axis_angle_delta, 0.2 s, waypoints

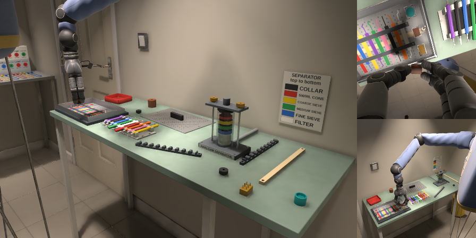R 662 -39 959, -2 -5 -100, -85 -52 4, 22, tips 0 -23 176, 15 21 178, -15 21 178. Base. Camera -481 -652 1267, 94 12 -32, 13 -99 0

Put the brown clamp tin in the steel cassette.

position: 2.1 -2.6 -1.1; rotation: -0.11 0.04 -0.99 23.3; gripper: 0.7; thumb: 0.0 1.1 -0.4; index: 0.0 -1.0 -0.3; middle: 0.0 -0.8 -0.2
base: 0.0 0.0 0.0
